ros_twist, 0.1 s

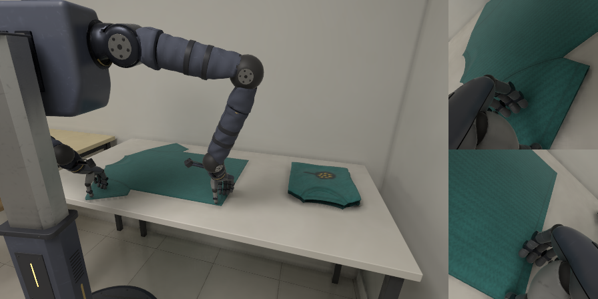R 237 -454 22, 2 0 -100, 98 -20 2, 52, tips 15 14 125, 21 80 125, 4 80 125, -12 81 122, -28 83 109. L 220 50 23, 1 0 -100, -98 20 -1, 52, tips 15 -13 124, 21 -80 126, 4 -80 125, -12 -81 122, -28 -83 109. Base. Camera -639 -564 539, 94 10 -34, 11 -99 1

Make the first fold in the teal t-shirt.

right_twist: {linear: {x: 0.000, y: 0.000, z: -0.009}, angular: {x: 0.00, y: 0.00, z: 0.00}}
right_gripper: {position: 0.052}
right_thumb: {thumb_x: 0.000, thumb_y: 0.000, thumb_z: 0.000}
right_index: {index_x: 0.000, index_y: 0.000, index_z: 0.000}
right_middle: {middle_x: 0.000, middle_y: 0.000, middle_z: 0.000}
right_ring: {ring_x: 0.000, ring_y: 0.000, ring_z: 0.000}
right_little: {little_x: 0.000, little_y: 0.000, little_z: 0.000}
left_twist: {linear: {x: 0.000, y: -0.001, z: -0.013}, angular: {x: 0.00, y: 0.00, z: 0.00}}
left_gripper: {position: 0.052}
left_thumb: {thumb_x: 0.000, thumb_y: 0.000, thumb_z: 0.000}
left_index: {index_x: 0.000, index_y: 0.000, index_z: 0.000}
left_middle: {middle_x: 0.000, middle_y: 0.000, middle_z: 0.000}
left_ring: {ring_x: 0.000, ring_y: 0.000, ring_z: 0.000}
left_little: {little_x: 0.000, little_y: 0.000, little_z: 0.000}
cmd_vel: {linear: {x: 0.000, y: 0.000}, angular: {z: 0.00}}
